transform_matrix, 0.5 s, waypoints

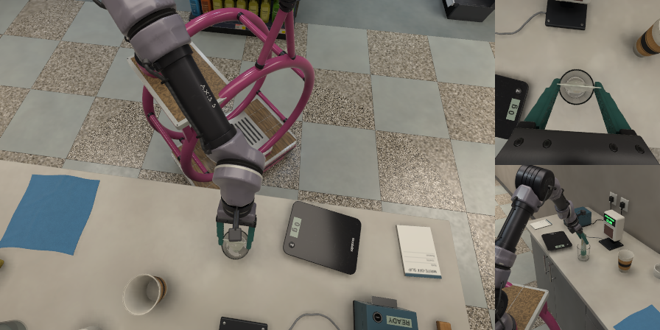R 388 600 139, 33 33 -88, 71 -70 0, 60. Camera 395 655 762, -24 -30 -92, -80 60 1
matrix: 0.623 0.710 0.329 0.388 0.628 -0.704 0.331 0.600 0.467 0.000 -0.884 0.139; gripper: 0.060

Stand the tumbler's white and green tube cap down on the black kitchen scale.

matrix: 0.623 0.710 0.329 0.390 0.627 -0.704 0.334 0.601 0.469 -0.002 -0.883 0.136; gripper: 0.057
